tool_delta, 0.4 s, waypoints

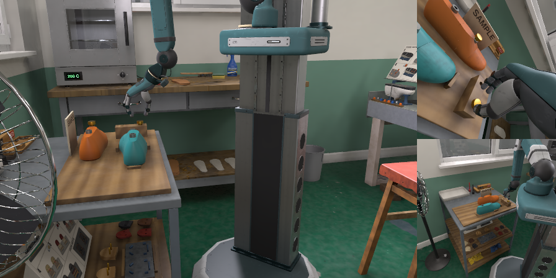R -270 256 1261, -4 97 23, -100 -2 -9, 37, tips 15 21 124, 24 73 125, 6 73 125. Base. Camera 369, 0 28 96, 100 1 0

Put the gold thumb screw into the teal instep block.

R487500527504503508501t500498500i500500500m500500500 B500500500
